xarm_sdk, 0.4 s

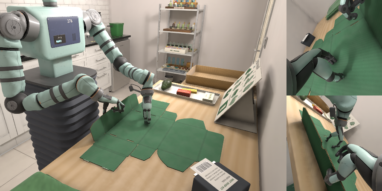R 378 -52 61, 14 8 -99, 85 51 16, 30, tips 13 10 91, 13 68 92, 5 36 63. L 488 51 16, -3 4 -100, -59 81 5, 40, tips 13 -13 104, 17 -65 105, 4 -67 105. Base. Camera 855 -722 528, -40 82 -41, 89 45 2
right.set_servo_cartesian([377.7, -51.9, 61.2, 170.7, 0.1, 120.8])
right.set_gripper_position(311)
right.move_thumb(13.4, 10.0, 90.9)
right.move_index(13.2, 67.7, 91.7)
right.move_middle(5.0, 36.5, 62.7)
left.set_servo_cartesian([488.3, 50.6, 16.4, 177.1, -0.1, -143.8])
left.set_gripper_position(426)
left.move_thumb(12.9, -12.6, 104.4)
left.move_index(17.4, -64.8, 105.4)
left.move_middle(3.7, -66.5, 105.2)
base.move(0.0, 0.0, 0.0)

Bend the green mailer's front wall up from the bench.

right.set_servo_cartesian([424.2, -50.5, 55.3, 173.0, 0.2, 120.8])
right.set_gripper_position(283)
right.move_thumb(11.6, 12.7, 90.0)
right.move_index(13.5, 67.7, 91.0)
right.move_middle(5.0, 36.5, 62.8)
left.set_servo_cartesian([487.2, 51.8, 9.7, 175.9, -0.2, -143.9])
left.set_gripper_position(451)
left.move_thumb(12.9, -12.4, 104.5)
left.move_index(18.9, -68.3, 106.1)
left.move_middle(3.5, -66.5, 105.6)
base.move(0.1, 0.0, 0.0)
